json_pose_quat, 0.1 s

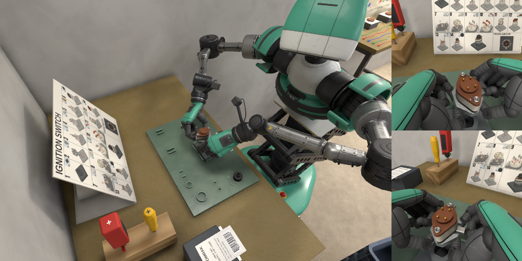R 555 -43 70, -5 62 -78, 99 13 4, 1, tips 17 35 106, 18 59 108, 6 44 74, -10 40 66, -21 39 59. L 551 -13 70, 12 -60 -79, -99 -13 -4, 1, tips 17 -35 106, 18 -59 108, 6 -44 74, -10 -40 66, -21 -39 59. Base. Camera 853 441 745, -33 -58 -74, -87 49 0
{"right": {"position": [0.555, -0.043, 0.070], "rotation": [0.236, -0.615, -0.715, -0.234], "gripper": 0.001, "thumb": [0.017, 0.035, 0.106], "index": [0.018, 0.059, 0.108], "middle": [0.006, 0.044, 0.074], "ring": [-0.010, 0.040, 0.066], "little": [-0.021, 0.039, 0.059]}, "left": {"position": [0.551, -0.013, 0.070], "rotation": [0.196, 0.708, -0.628, 0.255], "gripper": 0.001, "thumb": [0.017, -0.035, 0.106], "index": [0.018, -0.059, 0.108], "middle": [0.006, -0.044, 0.074], "ring": [-0.010, -0.040, 0.066], "little": [-0.021, -0.039, 0.059]}, "base": [0.000, 0.000, 0.000]}

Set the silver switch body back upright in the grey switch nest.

{"right": {"position": [0.541, -0.041, 0.070], "rotation": [0.226, -0.647, -0.686, -0.244], "gripper": 0.000, "thumb": [0.018, 0.035, 0.106], "index": [0.018, 0.058, 0.108], "ring": [-0.010, 0.040, 0.067]}, "left": {"position": [0.541, -0.010, 0.070], "rotation": [0.207, 0.681, -0.659, 0.244], "gripper": 0.000, "thumb": [0.018, -0.036, 0.106], "index": [0.018, -0.059, 0.109], "ring": [-0.010, -0.040, 0.065]}}
